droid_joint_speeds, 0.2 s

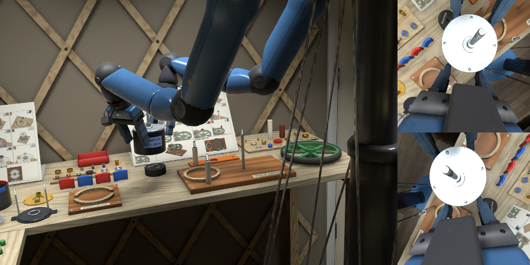R joints -10 23 83 22 -102 -74, 564 -52 182, -1 37 -93, 100 -1 -1, 60. L joints -8 22 85 22 -103 -75, 564 64 184, 0 -37 -93, -100 -2 1, 58. Torso joints 833. Base. Camera -313 979 531, 56 -79 -26, -83 -56 -7

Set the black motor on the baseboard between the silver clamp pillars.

[0.01, -0.01, 0.03, 0.01, -0.01, 0.00, 0.40, -0.01, -0.01, 0.02, -0.01, 0.00, 0.01, 0.40, 0.000, -0.041, -0.023, -0.05]
